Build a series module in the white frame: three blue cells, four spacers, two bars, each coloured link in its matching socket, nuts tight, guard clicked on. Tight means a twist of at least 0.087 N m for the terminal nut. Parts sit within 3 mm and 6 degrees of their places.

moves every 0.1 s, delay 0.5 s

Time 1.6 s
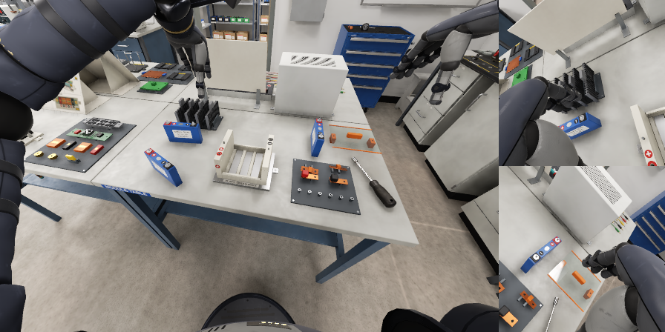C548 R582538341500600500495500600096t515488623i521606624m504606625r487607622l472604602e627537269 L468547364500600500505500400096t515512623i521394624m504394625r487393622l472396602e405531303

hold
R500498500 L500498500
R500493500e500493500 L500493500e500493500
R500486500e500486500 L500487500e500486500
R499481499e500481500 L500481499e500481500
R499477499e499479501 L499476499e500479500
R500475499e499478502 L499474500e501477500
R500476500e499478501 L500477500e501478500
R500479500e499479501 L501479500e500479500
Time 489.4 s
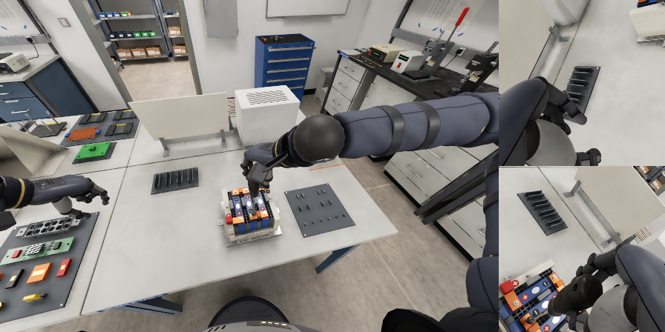C548 R502589319496600499438499578022t514530624i525569625m506563625r490543556l478542551e600534303 L392607309500600500447500415019t515477625i516430625m506457574r490460566l479461559e360559213

R490516532483502495500
R495511520490502497500
hold
R501499499
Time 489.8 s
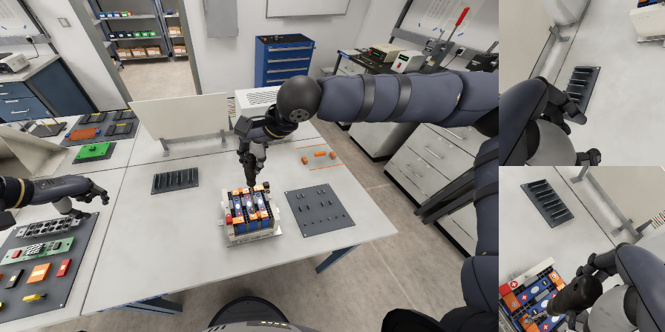C548 R499586330502598478440519578022t515529624i524569625m506563625r490543556l478542551e594531306 L392607309500600500447500415019t515477625i516430625m506457574r490460566l479461559e360559213

hold
hold
hold
R499500501
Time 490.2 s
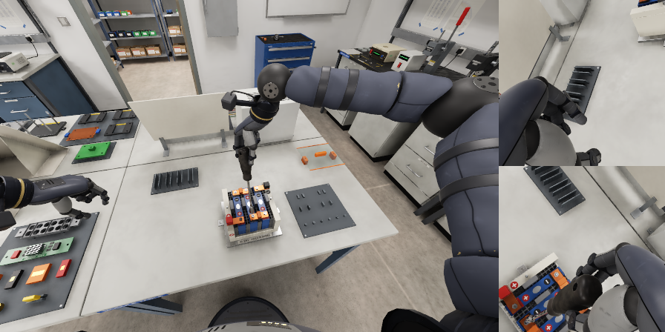C548 R496591340507591459444538574022t515529624i524569625m506563625r490543556l478542551e582536312 L392607309500600500447500415019t515477625i516430625m506457574r490460566l479461559e360559212

R499500501
hold
hold
hold
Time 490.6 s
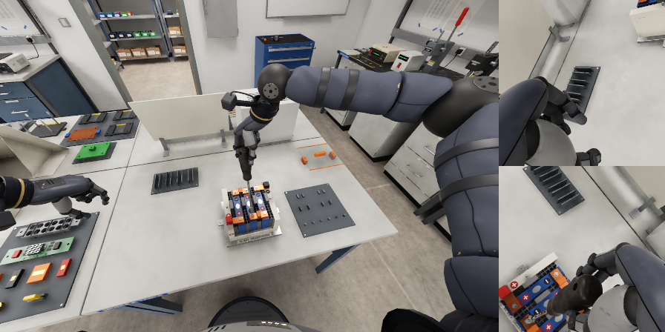C548 R495591340507591460444537574022t515529624i524569625m506563625r490543556l478542551e582536313 L392607309500600500447500415019t515477625i516430625m506457574r490460566l479461559e360559213

hold
R499502499499500499500
R498503497499499498500
R499504496
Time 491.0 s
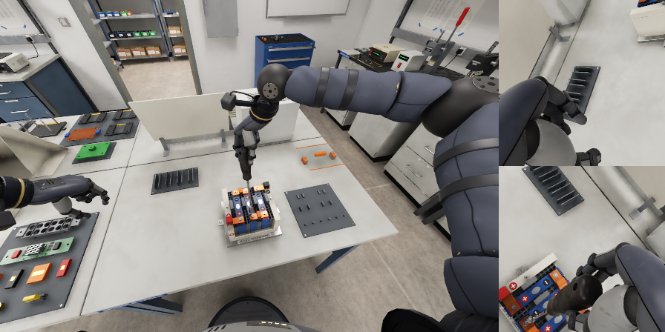C548 R495591340507591460444537574022t515529624i524569625m506563625r490543556l478542551e582536313 L392607309500600500447500415019t515477625i516430625m506457574r490460566l479461559e360559213

R500505497
R501504498
R501502499
R501501500498500499500
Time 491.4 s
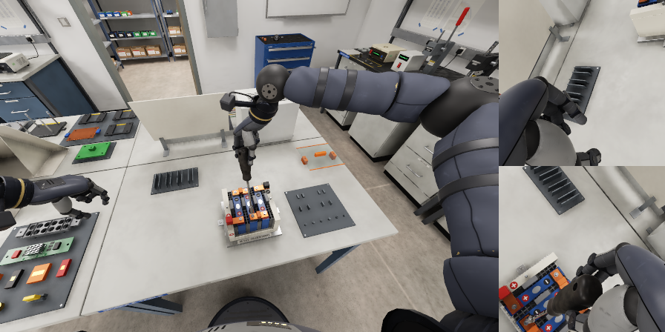C548 R495592340508591459444538574022t515529624i524569625m506563625r490543556l478542551e581536313 L392607309500600500447500415019t515477625i516430625m506457574r490460566l479461559e360559213

R500501500496500499500
R500501500495500499500
R500500499495500498500
R503497492501500500500
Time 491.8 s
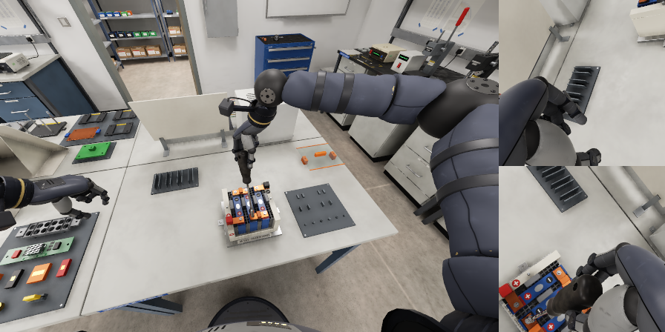C548 R495594339509591459444538573022t515529624i524569625m506563625r490543556l478542551e581537313 L392607309500600500447500415019t515477625i516430625m506457574r490460566l479461559e360559213

R506495484508500502500e517491492
R510492474515500505500t503520494m501499500e529486485
R512491467519500507500
R512494466520500507500
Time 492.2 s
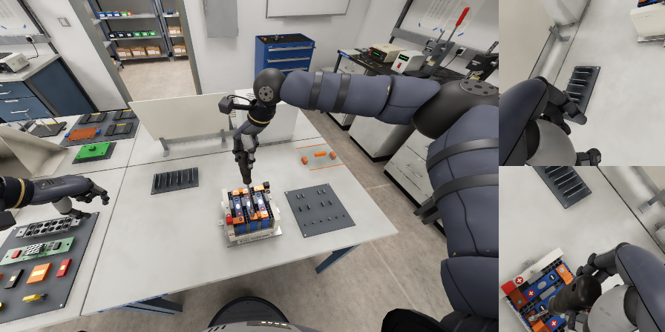C548 R495594339510588454445543571022t516529624i524569625m506563625r490543556l478542551e580537314 L392607309500600500447500415019t515477625i516430625m506457574r490460566l479461559e360559213

R510497469519500506500
R507499477514500505500
R504501486509500504500
R502502493505500502500
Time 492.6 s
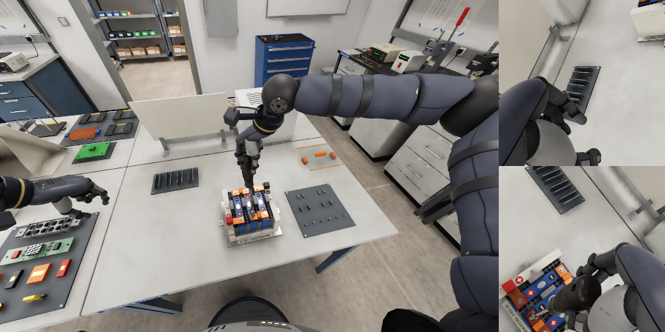C548 R498592331505595469443528577022t516529624i524569625m506563625r490543556l478542551e587534310 L392607309500600500447500415019t515477625i516430625m506457574r490460566l479461559e360559213

R501502498
R500501500
hold
hold
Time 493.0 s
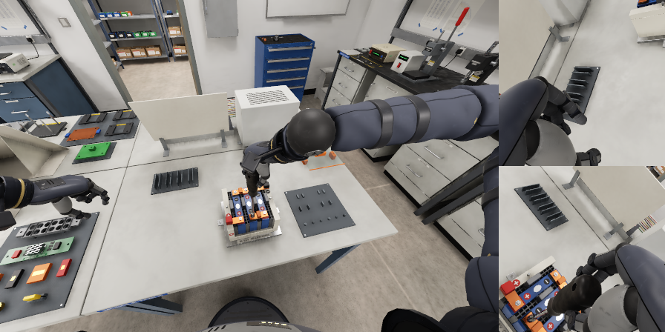C548 R501591321496600495442502581022t516529624i524569625m506563625r490543556l478542551e598532304 L392607309500600500447500415019t515477625i516430625m506457574r490460566l479461559e360559213

hold
hold
hold
R500499499
hold
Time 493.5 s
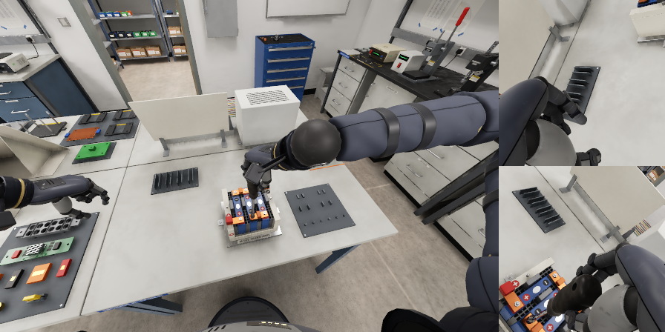C548 R501592319495600498442499581022t516529624i524569625m506563625r490543556l478542551e599533303 L392607309500600500447500415019t515477625i516430625m506457574r490460566l479461559e360559213

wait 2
R501500498500520500500t502520493e484491508
R502500496500541500500
R499499496500549500500
R498499496500551500500e442487521
R498500496499552499500e439481515
R498500496499552499500e438467504
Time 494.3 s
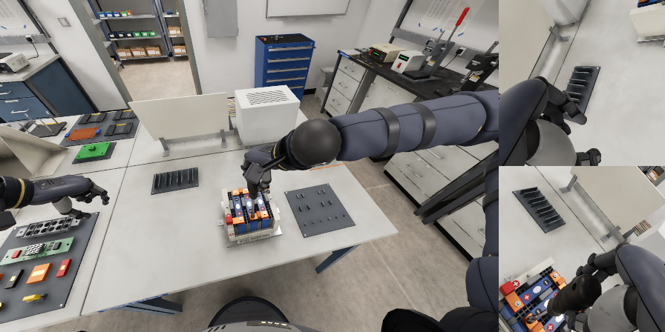C548 R501592319495600498446499584022t516529624i524569625m506563625r490543556l478542551e599533303 L392607309500600500447500415019t515477625i516430625m506457574r490460566l479461559e360559213

R498500497500551499500e443470498
R498500497500551499500e451476495
R498500497499545499500e460477491
R498500499499538499500e468479489
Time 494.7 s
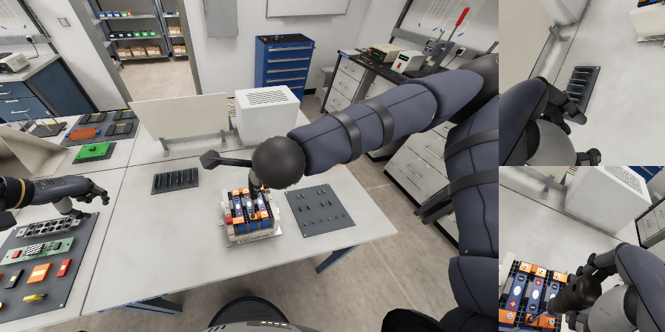C548 R502592318494600501516500599022t515529624i525569625m506563625r490543556l478542551e580528311 L392607309500600500447500415019t515477625i516430625m506457574r490460566l479461559e360559213

R498500499499534499500e464464476
R499500499499537499500e448446454
R498500499500542500500t505519494m500497499e440453447
R496499500501534501500e456477463
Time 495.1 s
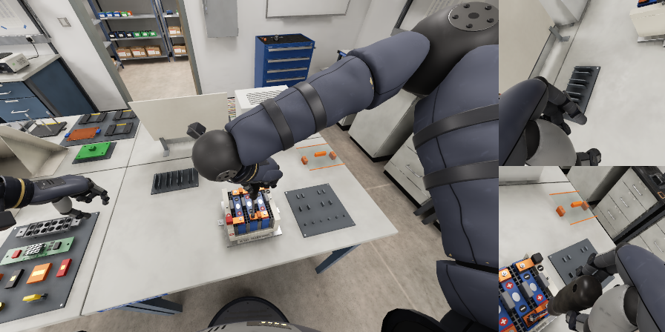C548 R501592317497600505580500560022t514529624i525569625m506564625r490543556l478542551e556516312 L392607309500600500447500415019t515477625i516430625m506457574r490460566l479461559e360559213

R497500501500515501500e482494486
hold
R503500501
hold
